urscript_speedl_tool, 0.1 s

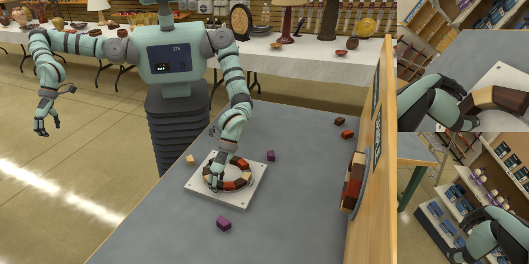R -572 504 818, 0 100 0, -37 0 -93, 41, tips 12 12 104, 17 66 105, 4 67 105. L 14 634 635, -1 100 0, 47 1 88, 42, tips 13 -12 104, 18 -66 105, 3 -66 105. Base. Camera 676, -4 56 83, 100 8 0

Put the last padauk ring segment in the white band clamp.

speedl(in_tool([0.000, 0.000, 0.000, 0.00, 0.00, 0.00]), a=5) # right
rq_move(124) # right
set_thumb([0.000, 0.000, 0.000]) # right
set_index([0.000, 0.000, 0.000]) # right
set_middle([0.000, 0.000, 0.000]) # right
speedl(in_tool([-0.005, 0.005, -0.064, 0.00, 0.00, 0.00]), a=5) # left
rq_move(123) # left
set_thumb([0.000, 0.000, 0.000]) # left
set_index([0.000, 0.000, 0.000]) # left
set_middle([0.000, 0.000, 0.000]) # left
set_base([0.000, 0.000, 0.00])
